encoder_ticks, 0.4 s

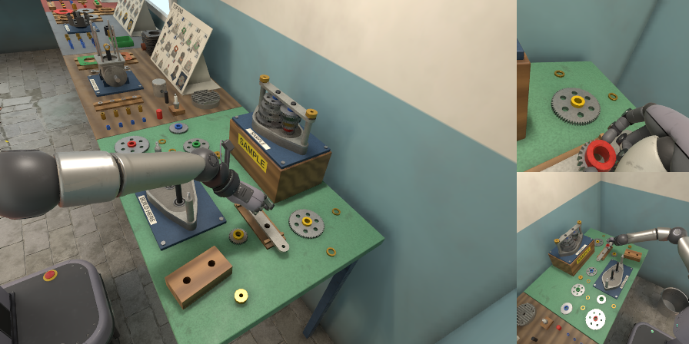R joints 118 47 37 78 70 41 -65, 655 -338 83, 39 24 -89, 50 -87 -2, 17, tips 14 19 91, 15 60 92, 5 37 52, -8 36 47. Torso joints 660. Base. Camera 343 -725 636, 46 59 -67, 83 -54 10
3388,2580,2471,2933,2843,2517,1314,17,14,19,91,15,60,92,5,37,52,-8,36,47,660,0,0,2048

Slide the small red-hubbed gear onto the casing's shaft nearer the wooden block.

3463,2600,2468,3005,2848,2578,1320,2,16,32,87,16,48,87,5,37,52,-8,36,47,660,0,0,2048
